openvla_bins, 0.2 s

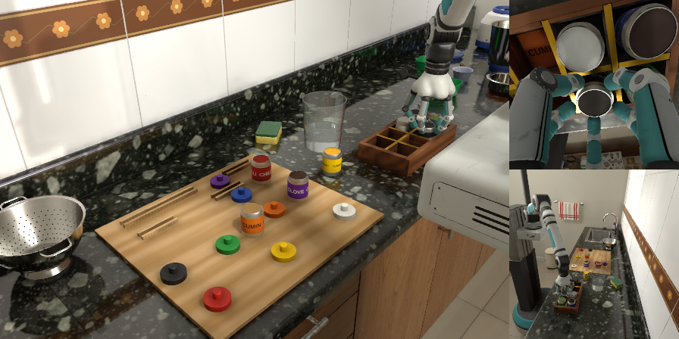R 470 -123 1251, 3 86 50, 94 15 -31, 49, tips 0 -32 147, 31 -10 147, 19 26 147, -19 26 147, -30 -10 147. Base. Camera 1463, -3 -86 -50

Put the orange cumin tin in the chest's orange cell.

120 120 116 128 128 128 92 128 126 128 129 128 128 129 130 128 127 130 128 126 127 128 128 128 128
